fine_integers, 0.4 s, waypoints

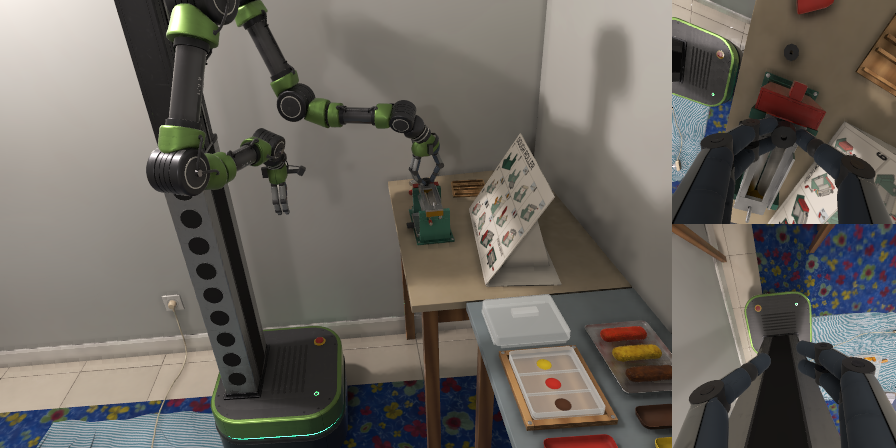R 145 -16 962, -1 -4 -100, 0 -100 4, 28, tips 0 -24 146, 12 22 147, -12 22 147. L 598 119 939, -1 -1 -100, 96 27 -1, 17, tips 0 19 145, 12 -15 146, -12 -15 146. Base. Camera 406 -1361 1659, -7 86 -50, 99 1 -12
14504,-1551,96175,31050,-62,-134,2844,0,-2350,14581,1151,2180,14682,-1152,2228,14690,59801,11857,93886,-18995,-25005,169,1734,0,1934,14509,1151,-1528,14645,-1151,-1492,14607,0,0,0

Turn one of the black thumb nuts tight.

14464,-1564,96173,31044,-71,-130,2870,0,-2328,14576,1151,2190,14676,-1152,2238,14684,59858,11849,93929,-22501,-22141,-164,260,0,512,13926,1152,-488,14214,-1152,-645,14248,-9,0,7
